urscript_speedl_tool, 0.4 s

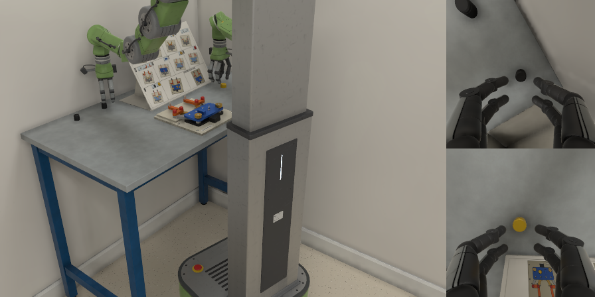R -19 734 2020, 0 100 0, -53 0 -85, 48, tips 18 -32 147, 18 32 147, -18 31 146, -18 -31 147. L -481 730 1787, 0 100 0, -28 0 96, 41, tips 19 29 146, 18 -28 146, -18 -28 147, -18 29 146. Base. Camera 776, 0 48 88, 100 1 0

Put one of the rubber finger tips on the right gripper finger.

speedl(in_tool([0.000, 0.000, 0.000, 0.00, 0.00, 0.00]), a=5) # right
rq_move(159) # right
set_thumb([0.000, 0.000, 0.000]) # right
set_index([0.000, 0.000, 0.000]) # right
set_middle([0.000, 0.000, 0.000]) # right
set_ring([0.000, 0.000, 0.000]) # right
speedl(in_tool([0.001, 0.000, 0.050, 0.00, 0.00, 0.00]), a=5) # left
rq_move(215) # left
set_thumb([0.000, -0.028, 0.000]) # left
set_index([0.000, 0.030, 0.000]) # left
set_middle([0.000, 0.030, 0.000]) # left
set_ring([0.000, -0.029, 0.000]) # left
set_base([0.000, 0.000, 0.000])
